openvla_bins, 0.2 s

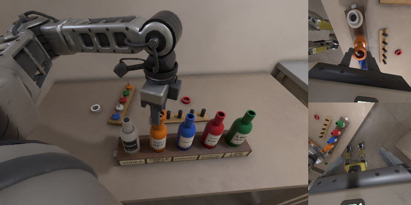R 323 -68 63, 0 71 71, 81 42 -42, 110. L 13 30 403, 0 71 70, 35 -66 67, 40. Base. Head 36 45. Camera 1299, 0 -71 -71

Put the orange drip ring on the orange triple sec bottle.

128 128 128 128 128 128 255 128 128 129 128 128 128 70 128 128 128 128 128
